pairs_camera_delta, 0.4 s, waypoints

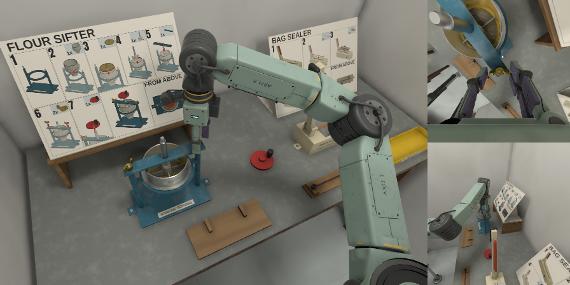R -39 -8 717, -4 65 76, 15 -75 65, 44. Base. Camera 756, 4 -65 -76

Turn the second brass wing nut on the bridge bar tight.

position x=+0 y=-1 z=+1 rotation rx=+2.5 ry=-36.0 rz=-42.2 grip=-40 | base forward=+0 left=+0 turn_left=+0.0
